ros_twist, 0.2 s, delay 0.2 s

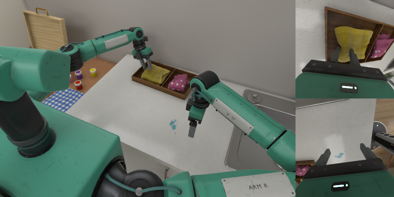R 463 -278 122, -1 0 -100, -100 -2 1, 100. L 801 105 54, -4 -34 -94, -8 -93 35, 32. Base. Camera -50 -343 757, 62 33 -71, 45 -89 -3

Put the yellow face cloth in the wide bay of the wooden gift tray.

right_twist: {linear: {x: 0.000, y: 0.000, z: 0.000}, angular: {x: 0.00, y: 0.00, z: 0.00}}
right_gripper: {position: 0.100}
left_twist: {linear: {x: -0.108, y: -0.105, z: 0.162}, angular: {x: 0.41, y: -0.02, z: -0.04}}
left_gripper: {position: 0.066}
cmd_vel: {linear: {x: 0.000, y: 0.000}, angular: {z: 0.00}}
